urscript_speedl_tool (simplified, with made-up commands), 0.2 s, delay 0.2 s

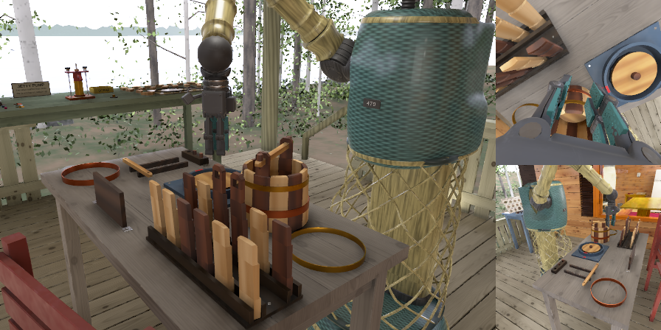R -78 285 1000, 0 100 1, 14 -1 99, 36. Base. Camera 1271, 0 32 95, 100 -1 0

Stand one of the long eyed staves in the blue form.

speedl(in_tool([-0.071, -0.163, -0.076, -0.01, -0.01, 0.72]), a=5)
rq_move(173)
set_base([0.000, 0.000, 0.00])
